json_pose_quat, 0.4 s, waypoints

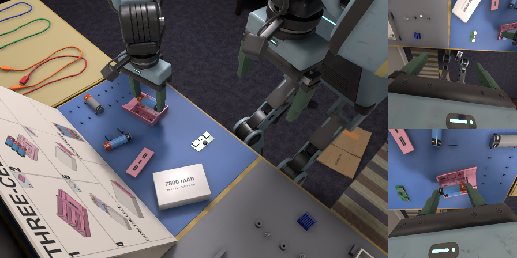R 519 -134 52, 0 0 -100, 37 -93 0, 64. L 417 114 241, 0 0 -100, 0 -100 0, 110. Camera 731 326 595, -37 -48 -80, -82 57 4
{"right": {"position": [0.519, -0.134, 0.052], "rotation": [0.002, -0.982, -0.189, 0.000], "gripper": 0.064}, "left": {"position": [0.417, 0.114, 0.241], "rotation": [0.000, 1.000, 0.001, 0.000], "gripper": 0.110}}

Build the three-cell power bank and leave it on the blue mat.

{"right": {"position": [0.518, -0.135, 0.050], "rotation": [0.001, -0.982, -0.189, -0.002], "gripper": 0.054}}
